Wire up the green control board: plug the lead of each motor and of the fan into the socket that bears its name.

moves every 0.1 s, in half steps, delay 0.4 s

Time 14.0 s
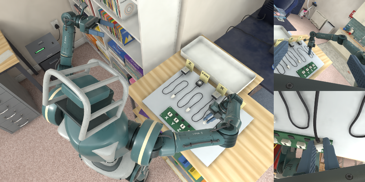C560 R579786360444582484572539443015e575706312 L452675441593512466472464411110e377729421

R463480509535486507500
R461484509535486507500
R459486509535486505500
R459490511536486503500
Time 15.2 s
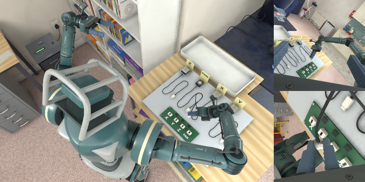C560 R554776367435572525576564511015e574703289 L452675441593512466472464411110e377729421

R457508511533490487500
R459510511533490487500
R459514513533490485500
R461520513533490483500
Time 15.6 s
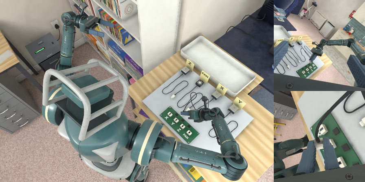C560 R544776369437568538578553534015e572702284 L452675441593512466472464411110e377729421

R465526515533490483500
R475528516533490481500
R483530513531492482500
R489526511527494482500
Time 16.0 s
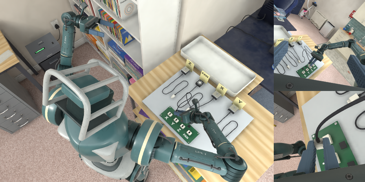C560 R535779372441564550579533551015e572703282 L452675441593512466472464411110e377729421

R495518508523494482500e501510508
R498508504513496489500e500504506
hold
hold
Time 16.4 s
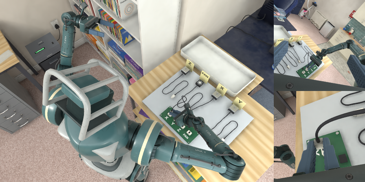C560 R530785375446559560578509562015e572706284 L452675441593512466472464411110e377729421

hold
hold
R498508500500498502500
R498516502
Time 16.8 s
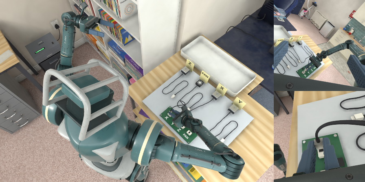C560 R530787376449558564577498563015e572708285 L452675441593512466472464411110e377729421

R498516502500498502500
R500512500
R500510500
R500512500
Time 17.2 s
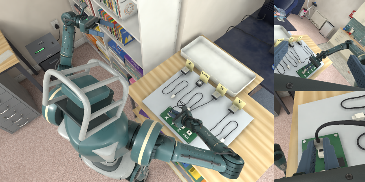C560 R529788376448557563577499564015e572709286 L452675441593512466472464411110e377729421

R500516500
R500518500
R500520500
R500524500
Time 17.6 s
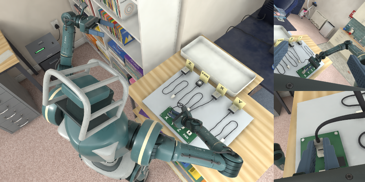C560 R529791376447557563576499565015e572710287 L452675441593512466472464411110e377729421

R500520500
hold
hold
R500508500498500498500
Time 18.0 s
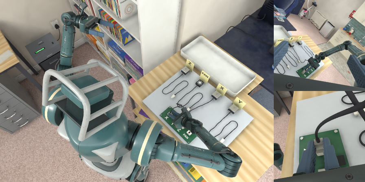C560 R530793376447556563576499565015e572712288 L451675441593512466472464411110e377729421

R500500500500498500500
R498498500
hold
hold
hold
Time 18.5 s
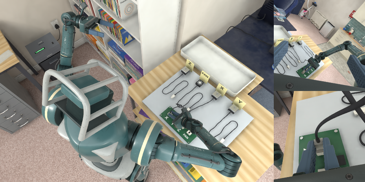C560 R530793376446556563576499565015e572712288 L451676441593512466472464411110e377729421

R500498500500500502515
hold
hold
hold
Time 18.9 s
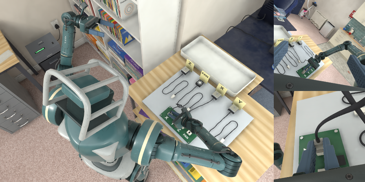C560 R530793376446556563576499565015e572712288 L452675441593512466472464411110e377729421

R504496496
R511488487
R522480476496502502500
R531472465485504507500
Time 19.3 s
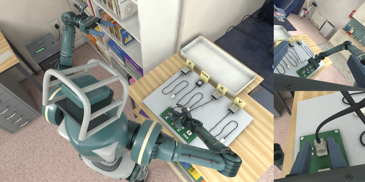C560 R529793376446555563576500565030e572712288 L452675441593512466472464411110e377729421

R535466461475508512500
R539466459469510514500
R541468459467510515500
R543468462467512515500
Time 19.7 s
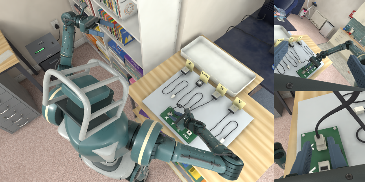C560 R533789372445556562576503564030e572709284 L452675441593512466472464411110e377729421

R545470464465512515500
R549472464465514513500
R552474468465514511500
R552478470465514509500
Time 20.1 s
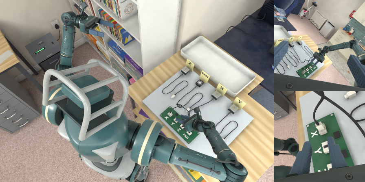C560 R542782363443563553580525555030e570701276 L452675441593512466472464411110e377729421

R554480472465514509500
R556482473466514507500
R558484475466516505500
R559486479464516503500
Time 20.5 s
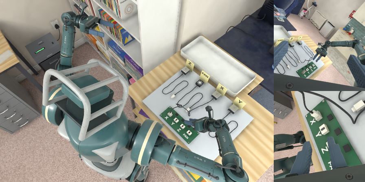C560 R554775355442571539581547534030e568697271 L452675441593512466472464411110e377729421

R559490481464516503500
R561494483466516501500
R563496485466518499500
R561498487466518497500
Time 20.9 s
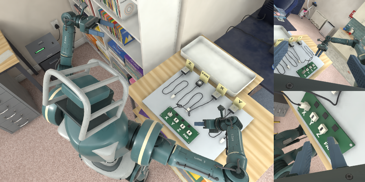C560 R565771349442577529582556513030e568697272 L452675441593512466472464411110e377729421

R561502487467518495500
R561506487467518493500
R561510487467518493500
R559512489467518493500e512510549
